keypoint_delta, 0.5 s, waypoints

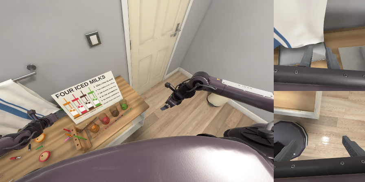R 212 580 305, -19 97 16, 64 0 77, 110. L -613 654 252, -30 65 70, 92 0 40, 30. Base. Camera 745, 0 82 58, 100 0 0

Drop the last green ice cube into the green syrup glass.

R501500499499500500499500500 L499513511496500500497500499 B500500500
